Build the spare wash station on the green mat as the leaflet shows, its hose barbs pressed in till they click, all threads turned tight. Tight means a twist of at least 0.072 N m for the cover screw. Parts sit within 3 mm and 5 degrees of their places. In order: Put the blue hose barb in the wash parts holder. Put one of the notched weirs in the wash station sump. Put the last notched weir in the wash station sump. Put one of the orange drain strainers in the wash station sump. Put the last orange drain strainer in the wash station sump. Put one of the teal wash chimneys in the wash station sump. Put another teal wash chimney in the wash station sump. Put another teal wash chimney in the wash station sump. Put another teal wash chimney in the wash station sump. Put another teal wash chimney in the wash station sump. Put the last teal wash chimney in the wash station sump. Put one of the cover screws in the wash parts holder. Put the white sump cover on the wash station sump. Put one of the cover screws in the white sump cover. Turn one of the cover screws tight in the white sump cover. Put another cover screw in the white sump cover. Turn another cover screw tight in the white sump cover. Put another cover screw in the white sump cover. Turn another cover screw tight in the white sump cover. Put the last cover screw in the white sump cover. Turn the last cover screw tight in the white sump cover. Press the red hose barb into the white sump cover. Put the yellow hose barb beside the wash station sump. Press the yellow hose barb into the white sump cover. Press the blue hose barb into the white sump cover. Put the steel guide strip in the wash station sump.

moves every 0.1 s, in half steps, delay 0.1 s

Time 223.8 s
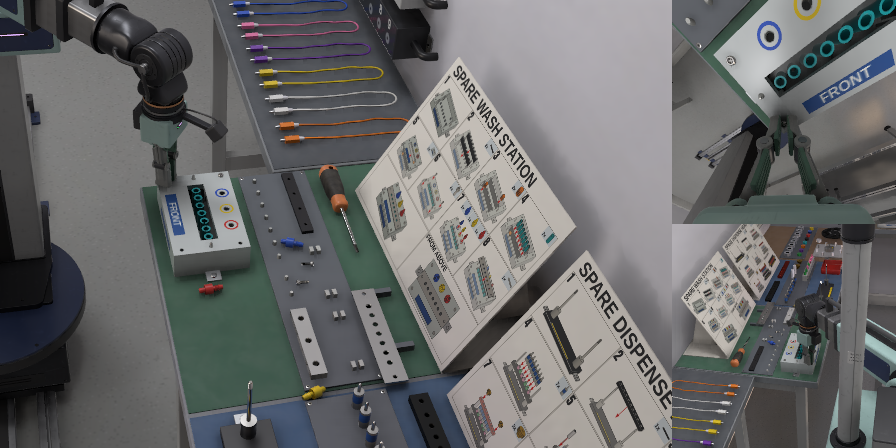C541 R455768580500600500460500408007e434708593

R498500501501650502500
R498500501501650502500
R498500501501650502500
R498500501500648500500
R498500501500648500500
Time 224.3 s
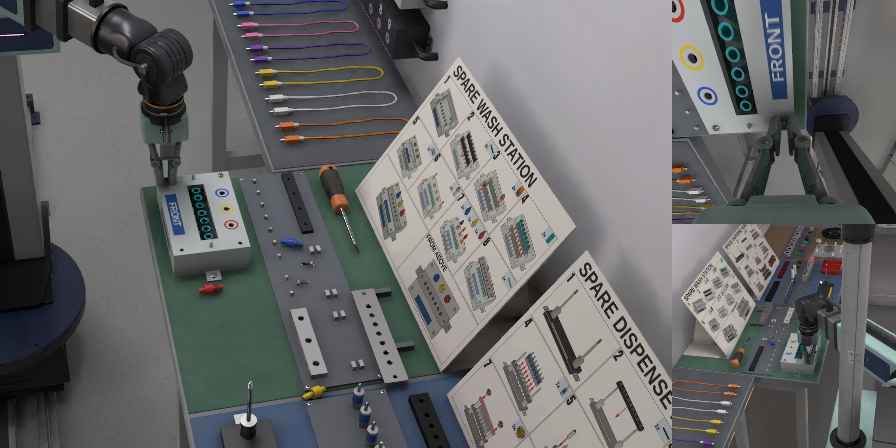C541 R455768580500600500401500487007e434708593

R498500501500648500500
R498500501500648500500
R498500501500648500500
R498500501501648502500
R498500501501648502500
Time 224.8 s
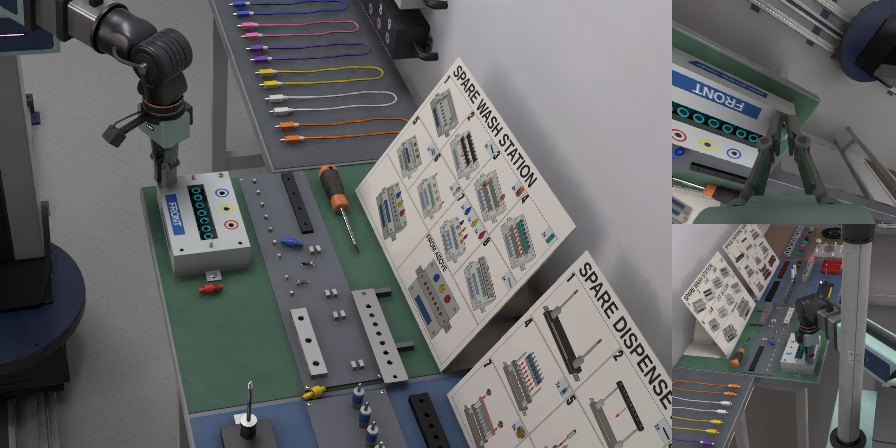C541 R455768580500600500438500578007e434708594

R498500501500648500500
R498500501500640500510
R500500500500602500506
R500500500500558500500
hold
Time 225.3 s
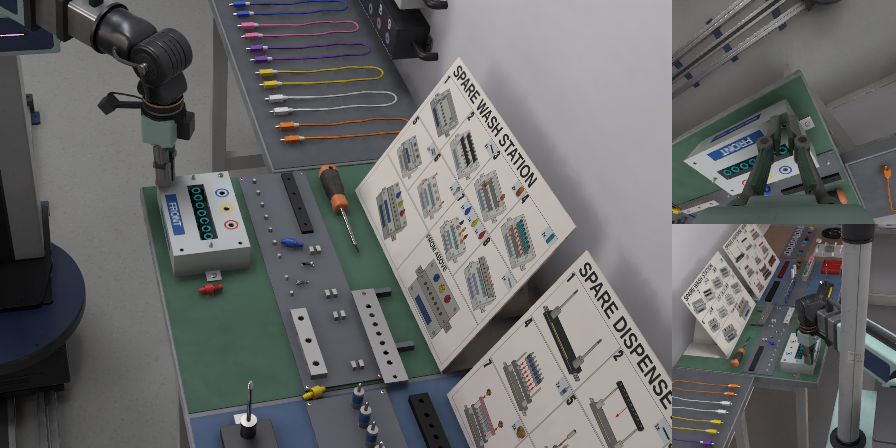C541 R455768580500600500523500597012e434708594

hold
hold
hold
R500500500500454500500
R500500500500410500500
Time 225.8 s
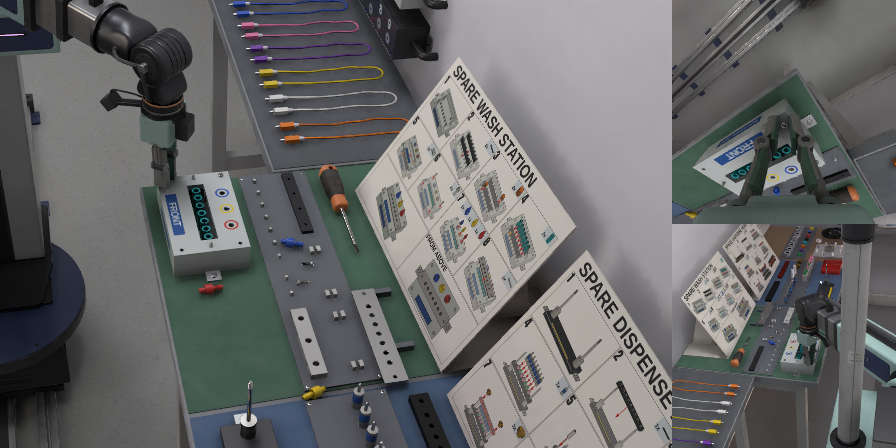C541 R455768580500600500528500596014e434708594

R500500500500372500500
R500500500500358500500
R500500500500354500500
R500500500500352500500
R500500500500352500500
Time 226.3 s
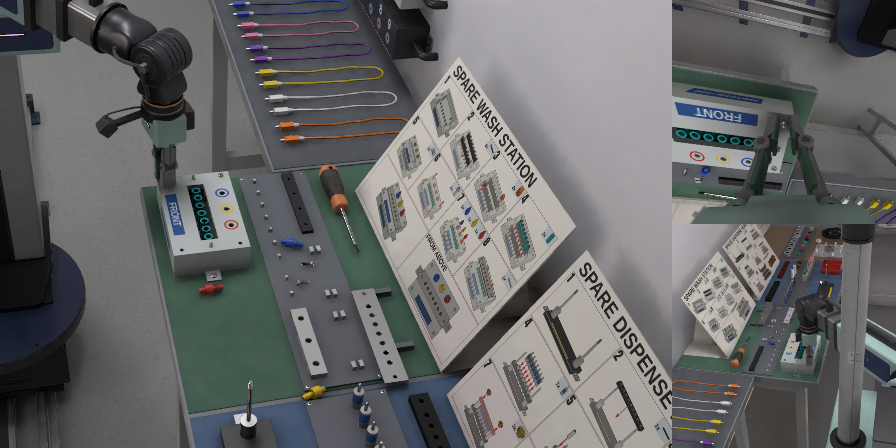C541 R455768580500600500445500583014e434708594

R500500500500352500500
R500500500500352500500
R500500500500352500500
R500500500500352500500
R500500500500352500500
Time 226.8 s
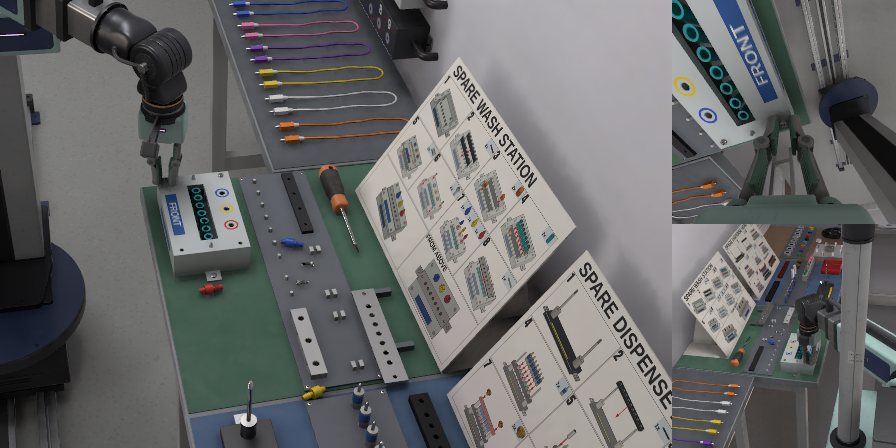C541 R455768580500600500400500495014e434708594

R500500500500352500500
R500500500500352500500
R500500500500352500500
R500500500500352500500
R500500500500352500500
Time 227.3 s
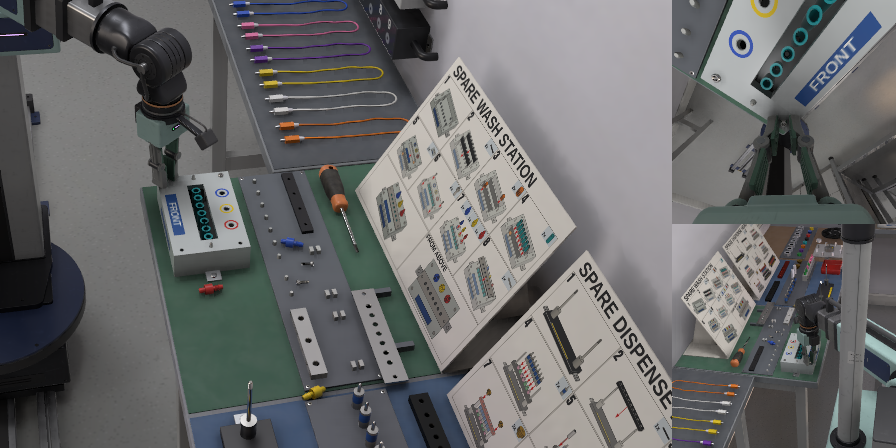C541 R455768580500600500452500412014e434708594

R500500500500352500500
R500500500500354500500
R500500500500354500500
R500500500500352500500
R500500500500352500500
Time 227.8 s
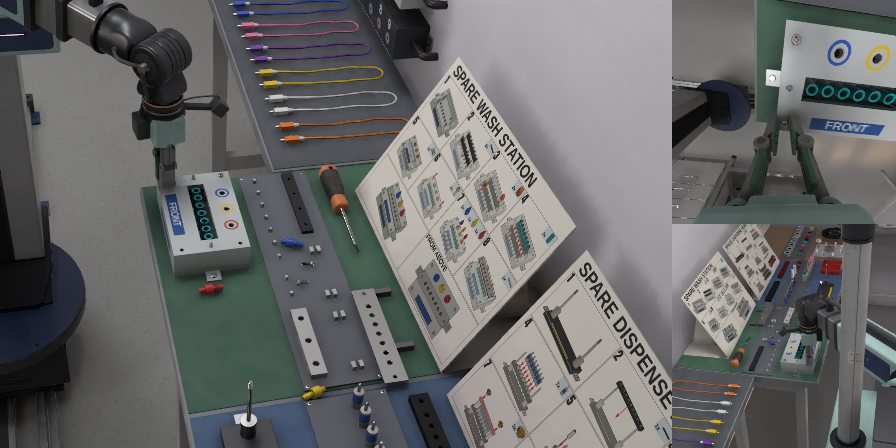C541 R455768580500600500550500414014e434708593

R500500500500352500500
R500500500500352500500
R500500500500352500500
R500500500500360500500
R500500500500398500500
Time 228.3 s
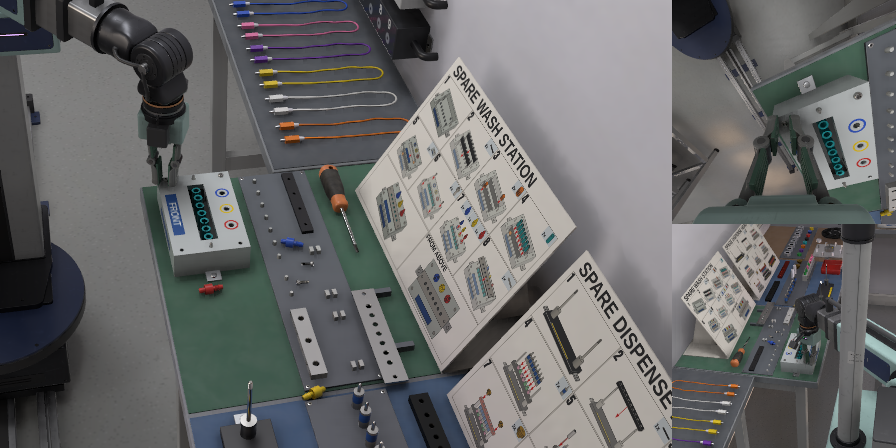C541 R455768580499600500600501499014e434708593

R500500500500442500500
hold
R500500500500494500486
hold
hold
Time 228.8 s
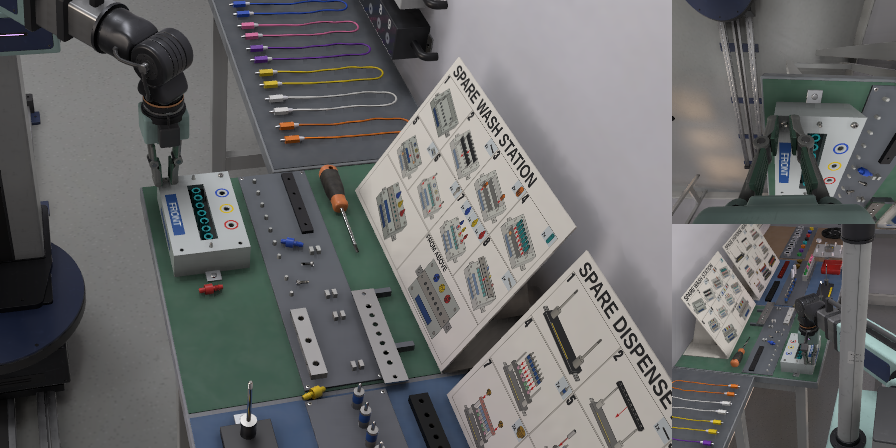C541 R455768580499600500594501533014e434708594

hold
hold
R499500498500500500500
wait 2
R499500498500546500500
R499500498500592500500
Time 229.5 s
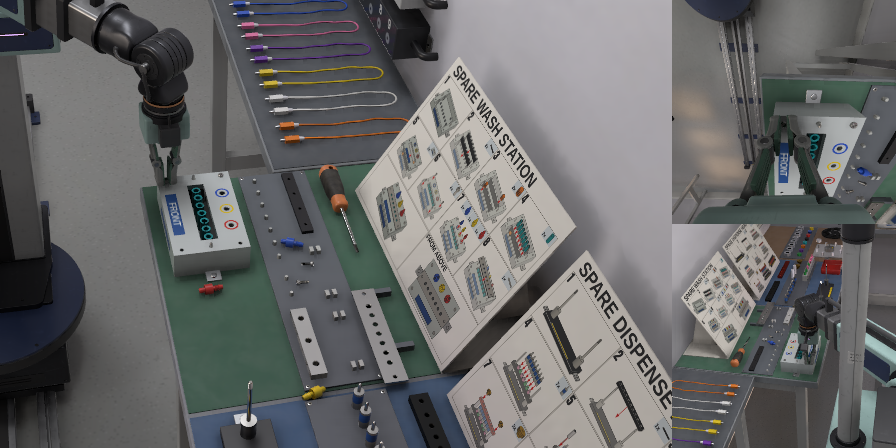C541 R455768580500600500594500533007e434708594

R499500498500628500500
R497500500500642500500
R497500500500648500500
R497500500500650500500
R497500500498650501500
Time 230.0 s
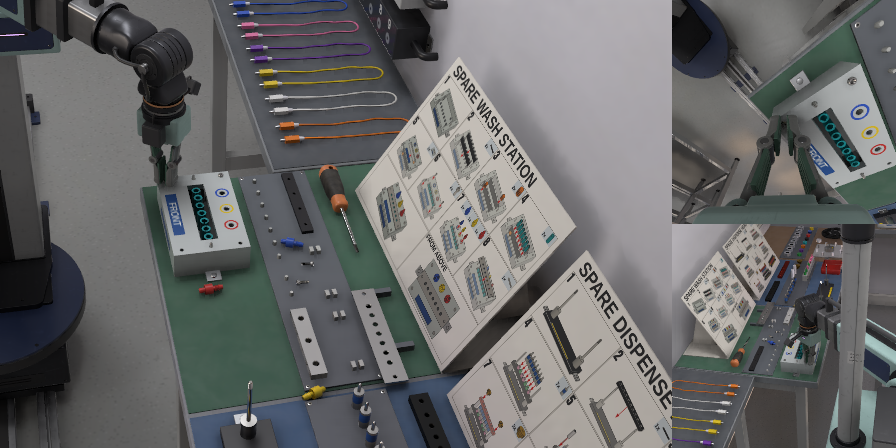C541 R455768580500600500591500458007e434708593

R497500500500650503500
R497500500501648502500
R497500500501648502500
R497500500500650500500
R497500500501650502500
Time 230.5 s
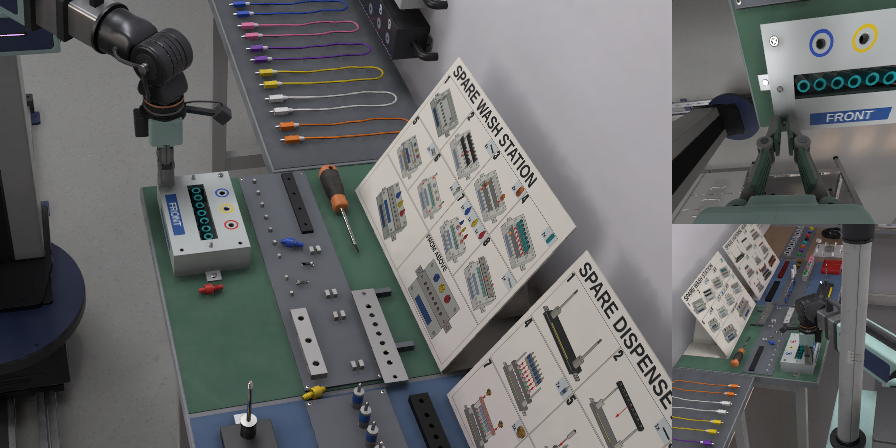C541 R455768580500600500511500401007e434708593

R497500500501650502500
R497500500501650502500
R498500501501650502500
R498500501501650502500
R498500501501650502500
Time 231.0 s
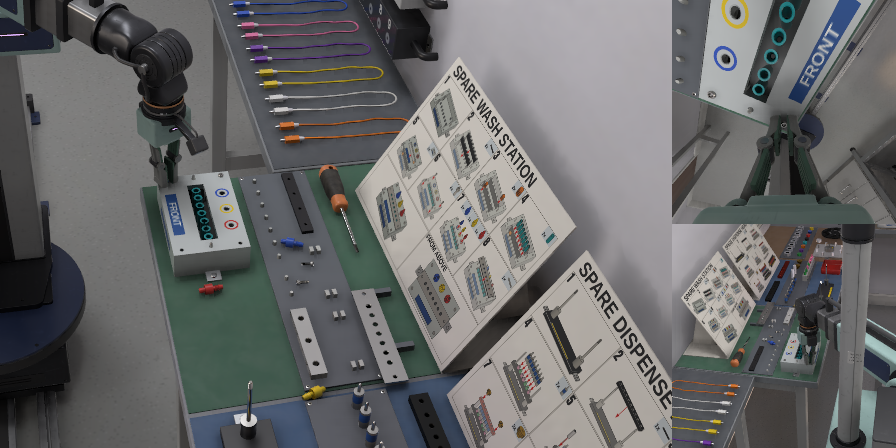C541 R455768580500600500420500440007e434708593

R498500501500648500500
R498500501500648500500
R498500501500648500500
R498500501501648502500
R498500501501648502500
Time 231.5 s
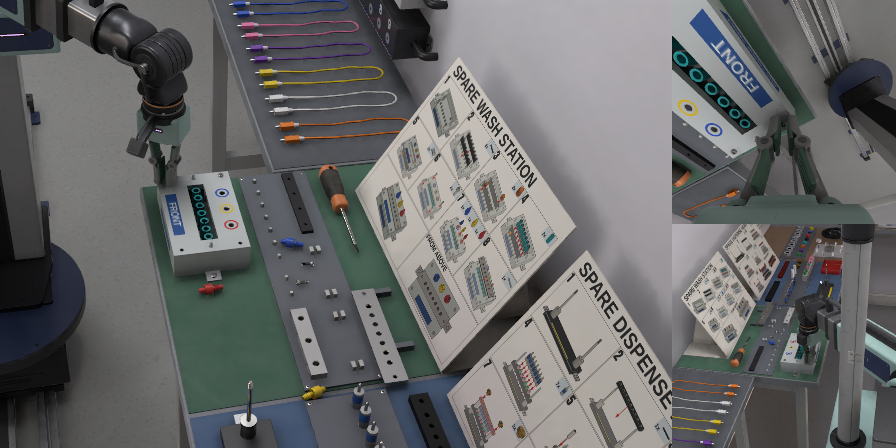C541 R455768580500600500407500537007e434708593

R498500501500648500500
R498500501500648500500
R498500501500648500500
R498500501500640500510
R500500500501602502507
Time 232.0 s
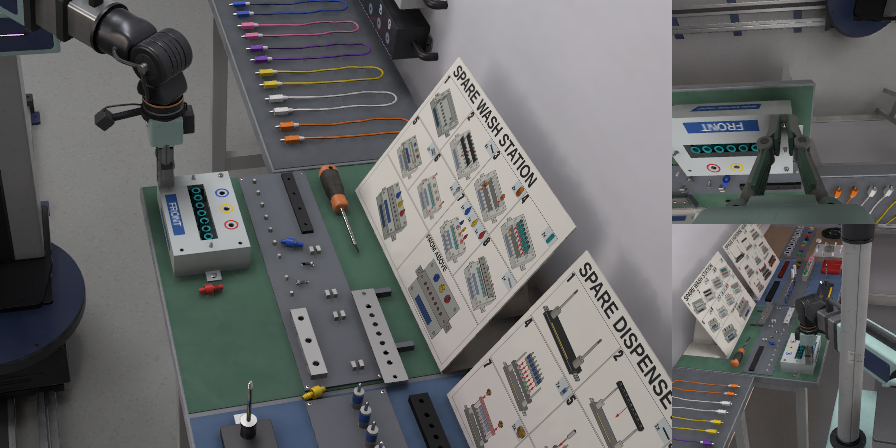C541 R455768580500600500484500599007e434708594

R500500500501558502500
R500500500
hold
hold
hold
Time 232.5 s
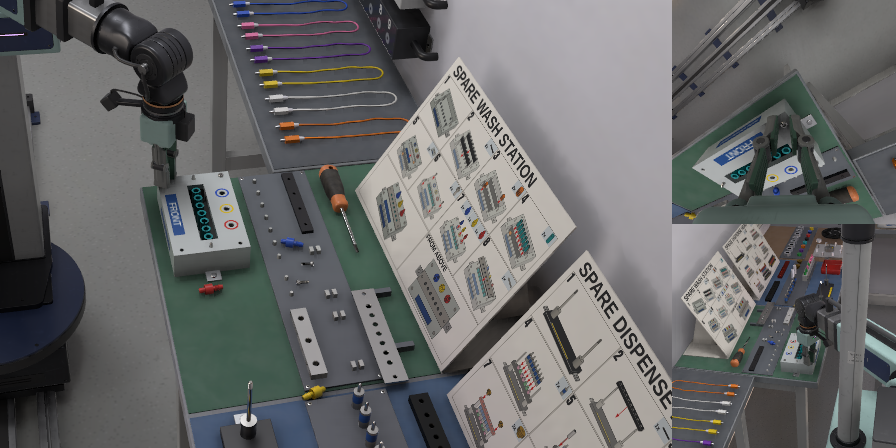C541 R455768580500600500529500596015e434708593

R500500500500452500500
R500500500500402500500
R500500500500362500500
R500500500500348500500
R500500500502344499500
